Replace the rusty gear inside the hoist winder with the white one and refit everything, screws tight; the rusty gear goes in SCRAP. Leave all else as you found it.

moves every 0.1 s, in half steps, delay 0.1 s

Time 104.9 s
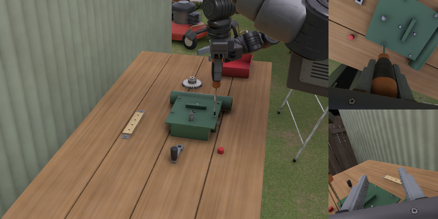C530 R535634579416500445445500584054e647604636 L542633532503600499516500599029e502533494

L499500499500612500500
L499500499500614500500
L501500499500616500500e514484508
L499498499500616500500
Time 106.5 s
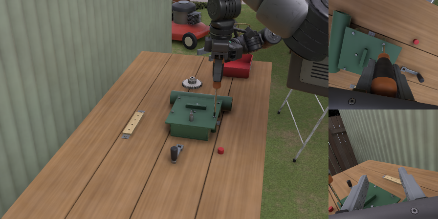C530 R535634579416500445445500584054e647604636 L541634532496600500487500401029e512523498

hold
hold
L499502499501452499500
L499502499501406499500e494510500
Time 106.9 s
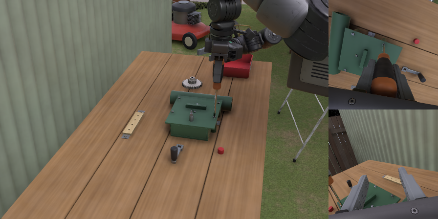C530 R535634579416500445445500584054e647604636 L541635532496600500489500401029e512524499

L500502500500386500500
L501502499500384500500
L501502499500384500500e490514499
L501502499501382499500
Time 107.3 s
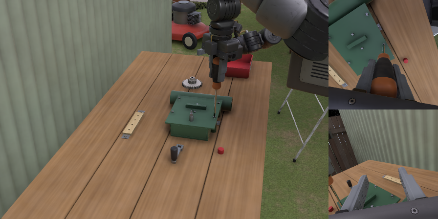C530 R535634579416500445445500584054e647604636 L541635532497600498564500423029e510526499

L501502499501382499500
L501502499501382499500e487516493
L503502500501384499500
L503502500500384500500
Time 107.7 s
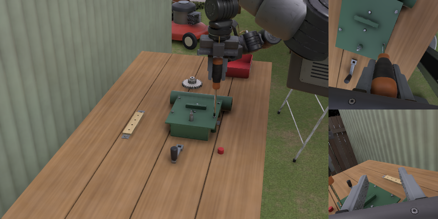C530 R535634578416500445445500584054e647604636 L541635532500600497600500497029e508529498

L503502500501384499500
L503502500501384499500e483516489
L503502500501382499500
L503502500501384499500
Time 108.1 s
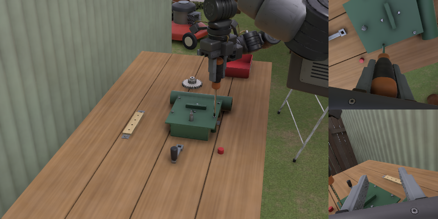C530 R535634579416500445445500584054e647605636 L541635532502600497570501571029e505532496

L501502501501382499500e484516490
L501502501501382499500
L501502501501384499500
L501502501501386499500
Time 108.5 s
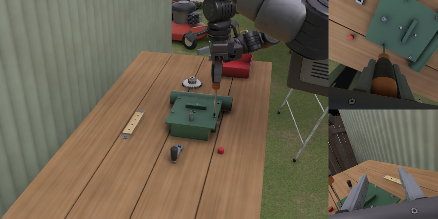C530 R535634579416500445445500584054e647604636 L542635532503600500493501600029e503535494

L500502503501384499500e491512494
L501502501501384499500
L501502501503384500500
L500502500503396500500e496508499
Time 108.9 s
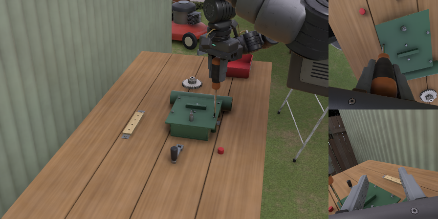C530 R535634579416500445445500584054e647604636 L542635532502600502421500562029e501537494

L499496501
L500490500501502499500
L501488501501558499500
L501494499500596500500
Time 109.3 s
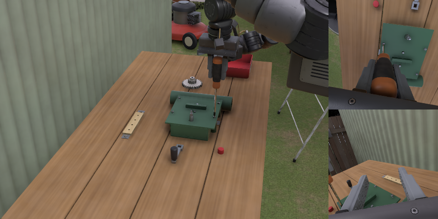C530 R535634579416500445445500584054e647604636 L541633532501600503408500540029e501537493

L501498499500610500500e506488500
L501500499500614500500
L499500499499614501500
L500500500499614501500e510486507
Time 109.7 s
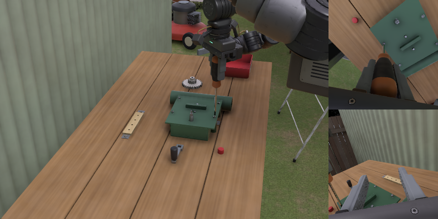C530 R535634579416500445445500584054e647604636 L542633532503600502456500590029e501535493

L500498500500614500500
L500498497500614500500
L500498497500614500500e513484507
L499500499500614500500
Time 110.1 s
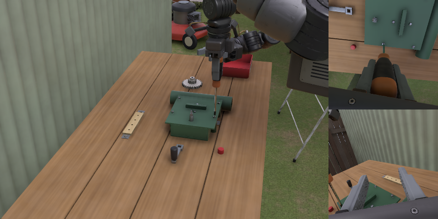C530 R535634579416500445445500584054e647604636 L542633532503600498546500589029e503533494

L499500499500614500500
L500500500500614500500e516482510
L500500500500614500500
L499498499500616500500
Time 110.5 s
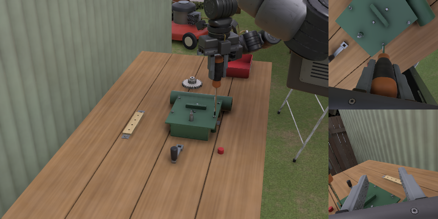C530 R535634579416500445445500584054e647604636 L541633532501600497597500526029e506530496

L499498499500614500500
L499500499499614501500e517482508
L500500500499614501500
L501498501500614500500
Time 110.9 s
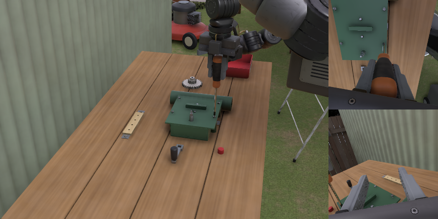C530 R535634579416500445445500584054e647604636 L541633532498600497584500445029e509526497

L500498500500614500500e508486500
L499500499499616499500
L500500500499614499500
L499500501500606500500e507488499
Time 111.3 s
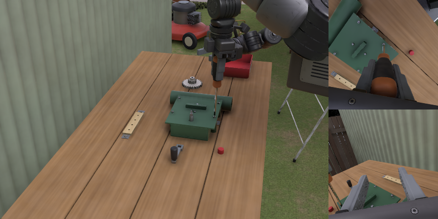C530 R535634579416500445445500584054e647604636 L541633532497600499516500401029e511524498

L500506500500568500500
L500512500500526500500
hold
L500504500500500500500
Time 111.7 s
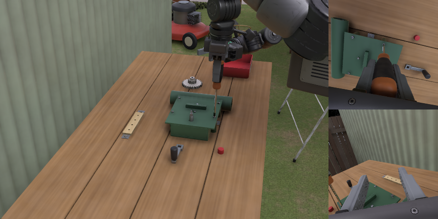C530 R535634579416500445445500584054e647604636 L541635532497600501475500403029e512523498

hold
hold
L500502500500454500500
L500502500500408500500
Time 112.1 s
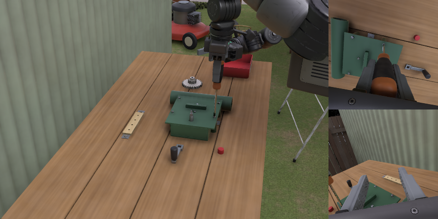C530 R535634579416500445445500584054e647604636 L541635532497600501478500402029e512523498

L499502499500388500500
L500502497501386499500e493512499
L500502497501384499500
L501502499500384500500
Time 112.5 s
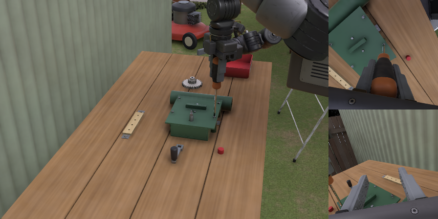C530 R535634579416500445445500584054e647604636 L541635532497600498554500416029e511525499

L501502499500386500500
L501502499500384500500
L501502499501386499500e487514493
L501502499501386499500
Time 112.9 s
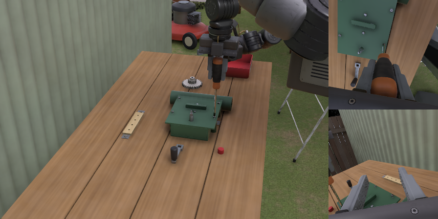C530 R535634579416500445445500584054e647604636 L541635532499600496598500483029e508529498

L503502500501384499500
L503502500501384499500
L503502500501386499500e484518490
L503502500501386499500
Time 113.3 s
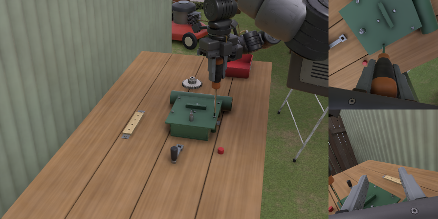C530 R535634579416500445445500584054e647604636 L541634532501600497585501553029e505532496

L503502500501384499500
L501502501501386499500e489514492
L501502501501386499500
L501502501501386499500
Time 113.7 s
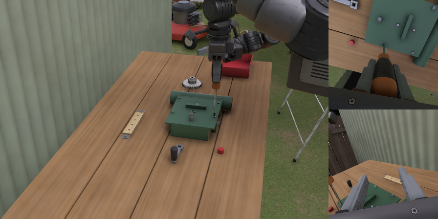C530 R535634578416500445445500584054e647604636 L541634532503600499509500600029e503534494

L501502501501386499500
L500502503501386499500e493512496
L500502503501386499500
L500502503503394500500
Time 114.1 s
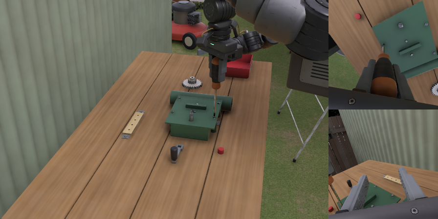C530 R535634579416500445445500584054e647605636 L541634532502600501441500581029e501537494

L500496500503436500500
L500490500501484499500
L500478500501512499500
L500472500500526500500
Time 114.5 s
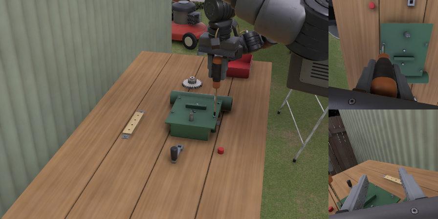C530 R535634579416500445445500584054e647605636 L542633532502600503412500547029e500538493

L501480504500540500500e507476499
L503492508500556500500e510484504
L504498513500576500500e513488510
L506500517500594500500
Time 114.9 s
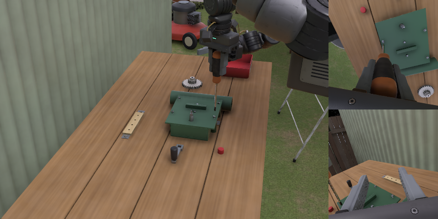C530 R535634579416500445445500584054e647604636 L542630534503600502433500574029e502534492

L504498518500604500500
L506498517500608500500
L504498518500608500500
L504498518500608500500e526480520
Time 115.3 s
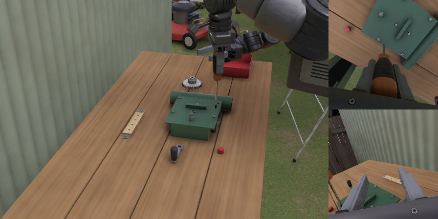C530 R535634579416500445445500584054e647604636 L543630537504600500492500600029e504532495

L504498518500608500500
L506498517501606501500
L504500516500606500500
L503500517500608500500
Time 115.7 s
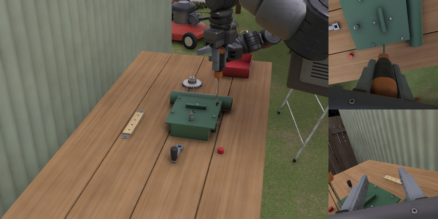C530 R535634579416500445445500584054e647604636 L544629541502600498572500570029e510529500

L502498518500608500500e531480520
L504498518500608500500e534476520
L504498518500606500500e531478517
L504498518500608500500e530482515
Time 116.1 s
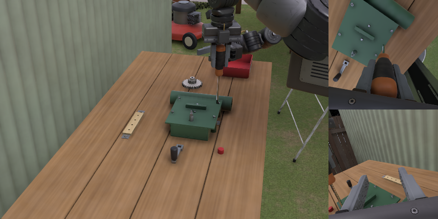C530 R535634579416500445445500584054e647604636 L545629545500600496600500498029e516525504

L504498518500608500500e531482514
L503498517500606500500e530482512
L504498518500608500500e526486511
L503498520500606500500e513500510
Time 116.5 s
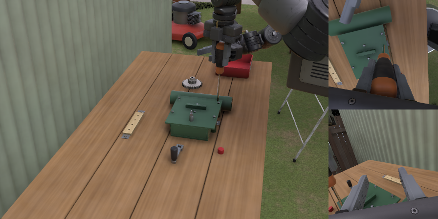C530 R535634579416500445445500584054e647604636 L545629549497600498569500428029e522521507

L506498520500608500500e511500508
L504498518499606499500e504506507
L504498518500604500500e507504507
L504500518500600500500
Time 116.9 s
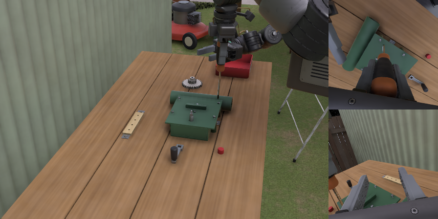C530 R535634579416500445445500584054e647604636 L546629554497600500499500400029e525521509

L503500514500584500500
L503498511500560500500
L501498504500534500500
hold
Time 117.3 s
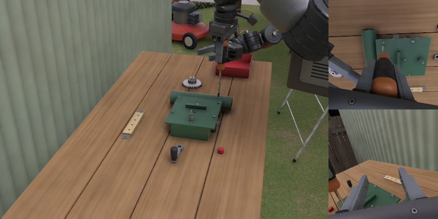C530 R535634579416500445445500584054e647605636 L547629557497600502447500415029e528520510

hold
hold
L501514501
L503528503
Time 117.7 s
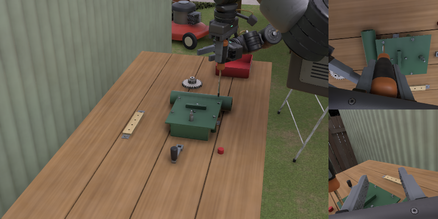C530 R535634579416500445445500584054e647604636 L547629556497600502445500416029e528520510

L503530500
L500522500e492522509
L500514500e487522504
L500508500e487518502
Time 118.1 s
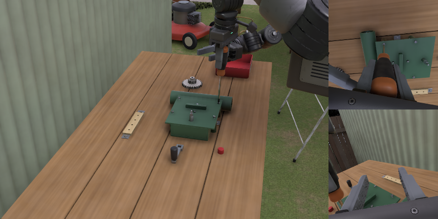C530 R535634579416500445445500584054e647604636 L547635557497600502445500416029e527524512

Le492512500
hold
hold
hold
L499504499500454500500
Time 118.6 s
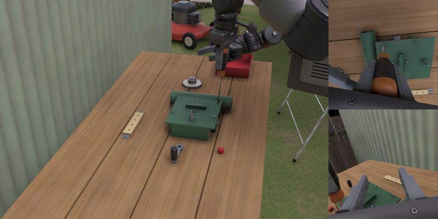C530 R535634579416500445445500584054e647604636 L547635557497600501445500416029e525526512

L499504499501408501500
L499502499500388500500
L499502499501384499500
L500502497501382499500
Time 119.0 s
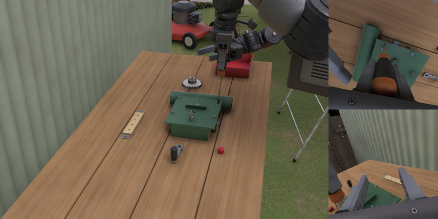C530 R535634579416500445445500584054e647604636 L547635557496600500494499400029e524530513

L501502499501384501500
L501502499500384500500
L501502499501386499500
L501502499501384499500
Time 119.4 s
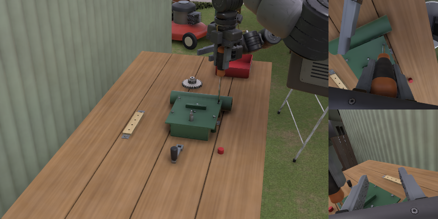C530 R535634579416500445445500584054e647604636 L547635556497600498563500422029e520536513

L501502499501384499500
L501502499501386499500e483526494
L501502501501386499500
L501502501501384499500e489512494
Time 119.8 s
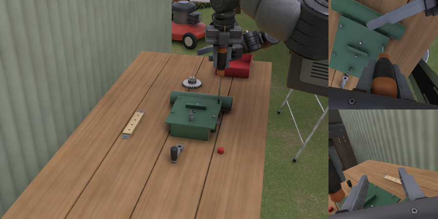C530 R535634579416500445445500584054e647604636 L547635556500600496600500495029e516541512

L501502501501384499500e490504493
L501502501503386500500
L501502501503386500500e491506494
L501502501501386499500
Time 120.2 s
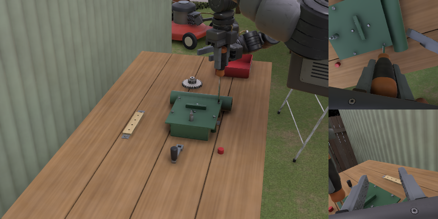C530 R535634579416500445445500584054e647604636 L548635556502600498563501578029e514544511

L500502503501386499500e490506493
L500502503503384500500e496500496
L500502503503386500500e494502494
L500502503503386500500e496500496
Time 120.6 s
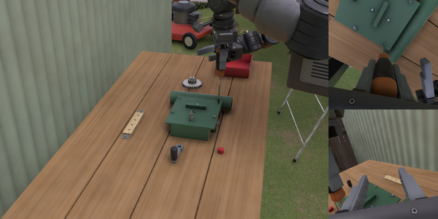C530 R535634579416500445445500584054e647604636 L548635556503600500484501599029e513544510

L500502503503386500500e499500499
L500502503503386500500e503492500
L499502501503386500500
L499502501503386500500e497508500
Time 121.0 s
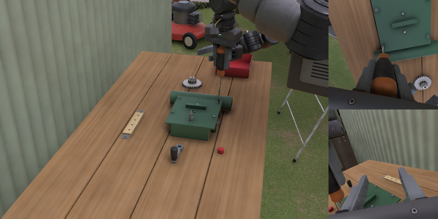C530 R535634578416500445445500584054e647605636 L548635557501600502416500554029e513543510

L499502501503396500500e506492503
L499496501
L499490501500504500500
L500488503500560500500
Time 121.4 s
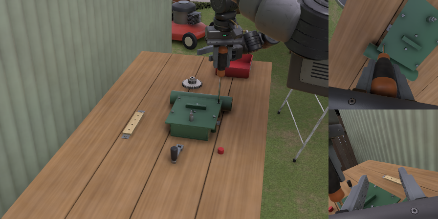C530 R535634579416500445445500584054e647604636 L548635557500600503400500492029e514543510

L500494500500596500500
L501498499500612500500
L500500497500612500500
L501498499500612500500
